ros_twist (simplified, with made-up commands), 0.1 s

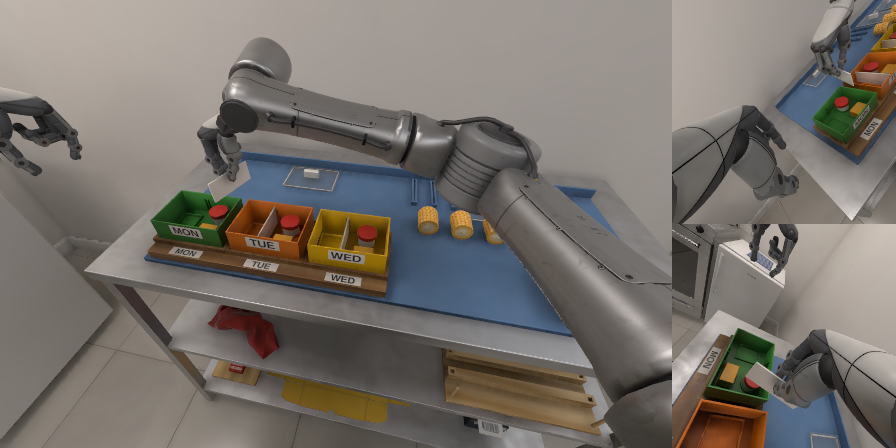R 651 222 162, 2 4 -100, 47 88 4, 0, tips 17 44 133, 25 58 135, 7 58 135, -11 47 60. L 601 505 223, 0 0 -100, -86 51 0, 28, tips 14 -20 134, 16 -82 135, 7 -47 80, -11 -44 71. Base. Head 0 42. Camera 139 3 486, 74 0 -67, 0 -100 0

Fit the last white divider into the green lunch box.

right_twist: {linear: {x: -0.051, y: 0.219, z: 0.016}, angular: {x: -0.02, y: -0.01, z: -0.20}}
right_gripper: {position: 0.000}
right_thumb: {thumb_x: 0.000, thumb_y: -0.011, thumb_z: -0.002}
right_index: {index_x: 0.000, index_y: 0.000, index_z: 0.000}
right_middle: {middle_x: 0.000, middle_y: 0.000, middle_z: 0.000}
right_ring: {ring_x: 0.000, ring_y: 0.000, ring_z: 0.000}
left_twist: {linear: {x: 0.000, y: 0.000, z: 0.000}, angular: {x: 0.00, y: 0.00, z: 0.00}}
left_gripper: {position: 0.028}
left_thumb: {thumb_x: 0.000, thumb_y: 0.000, thumb_z: 0.000}
left_index: {index_x: 0.000, index_y: 0.000, index_z: 0.000}
left_middle: {middle_x: 0.000, middle_y: 0.000, middle_z: 0.000}
left_ring: {ring_x: 0.000, ring_y: 0.000, ring_z: 0.000}
cmd_vel: {linear: {x: 0.000, y: 0.000}, angular: {z: 0.00}}
head: {pan: 0.00, tilt: 0.00}
